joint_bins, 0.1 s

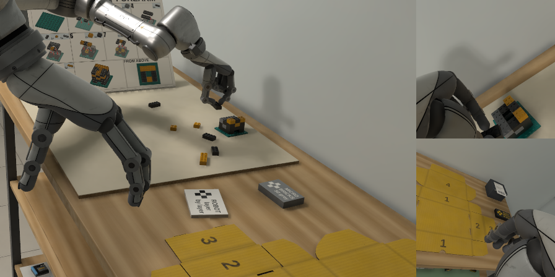R joints 61 110 -49 117 -86 61 -148, 492 -400 280, 0 0 -100, 100 0 0, 104, tips 9 -10 133, 25 112 135, 7 113 135, -11 113 131. L joints 42 79 -52 110 44 -65 80, 659 468 79, 4 -6 -100, -88 -47 -1, 2, tips 17 -37 123, 19 -62 124, 7 -49 68, -11 -47 60. Torso joints 671. Base. Camera 619 -997 598, 2 92 -39, 100 2 8

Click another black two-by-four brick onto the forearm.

128 128 128 128 128 128 128 255 128 128 128 128 128 128 128 128 128 128 128 128 130 123 127 124 127 124 130 0 128 128 128 128 128 128 128 128 128 128 128 128 128 128 128 128
